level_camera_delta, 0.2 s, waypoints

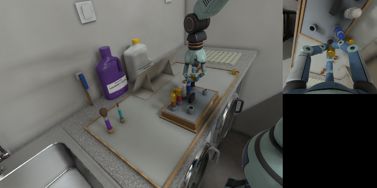R 201 365 634, 0 100 0, -74 0 68, 13, tips 0 -11 144, 15 6 144, -15 7 145. Base. Camera 475, -8 55 83, 99 15 0

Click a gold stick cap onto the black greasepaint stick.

R499494501499500500505t500523485i469486477m532482475 B499500500
